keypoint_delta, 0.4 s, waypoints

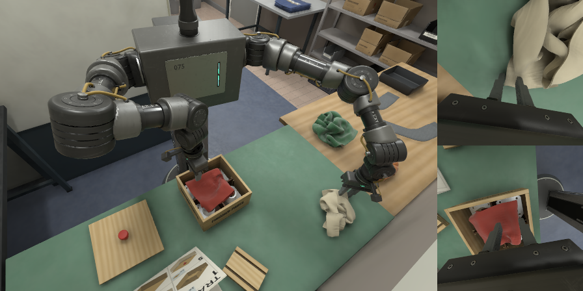R -61 654 412, 0 100 -1, -54 1 84, 35. L 553 785 410, -5 100 0, -98 -5 20, 24. Base. Camera 1639, 3 77 64, 100 -4 0

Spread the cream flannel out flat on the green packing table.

R502500498499501501499501501 L502509500524501497476499506 B500500500
